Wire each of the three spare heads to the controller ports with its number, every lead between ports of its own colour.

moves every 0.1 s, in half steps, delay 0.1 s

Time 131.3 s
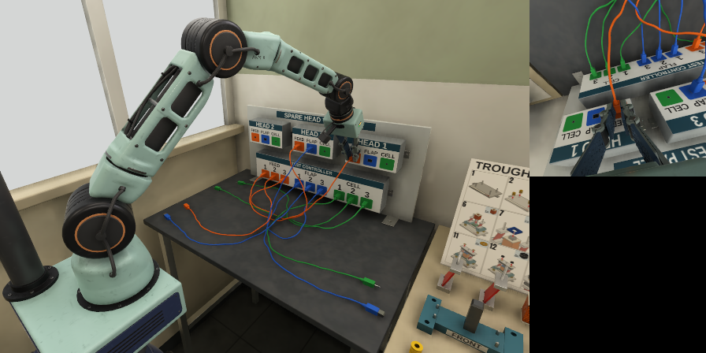C524 R570582472535583544422500563013e479499391

R497500497
R497500497
hold
hold
R497500499500498500512
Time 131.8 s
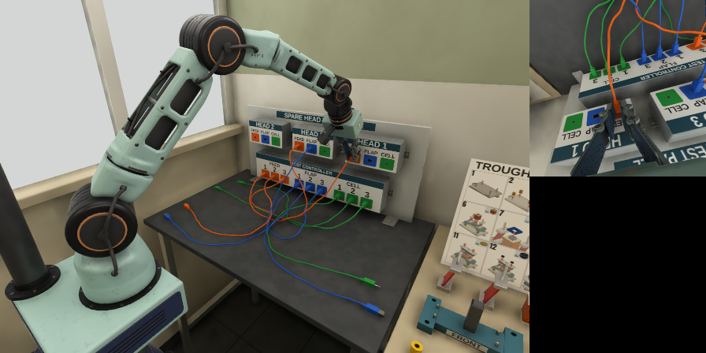C524 R569582472536582545422500563013e478498390

hold
hold
R499500498
hold
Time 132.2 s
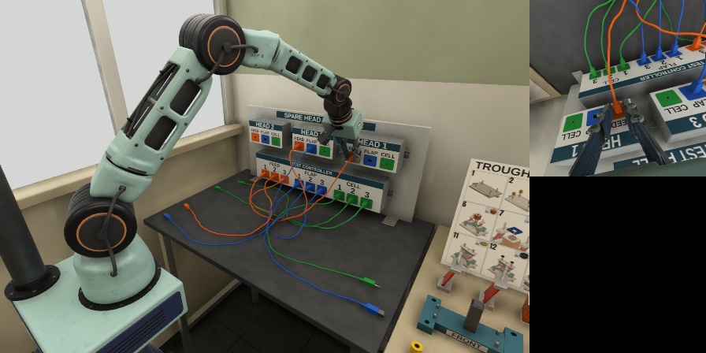C524 R569582472536582545422500562025e478498389

hold
R494492491500504500500
R487480477500510500500
R478466461500518500500
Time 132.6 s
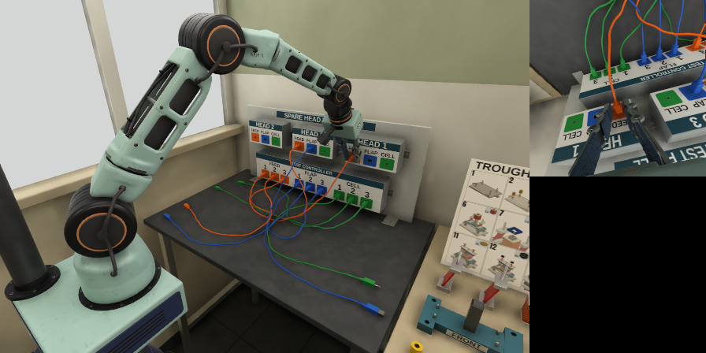C524 R569582471536582545423500563025e477497389

R475458448500528500500
R475464439498534501500
R479478431498536501500
R485502426498536501500
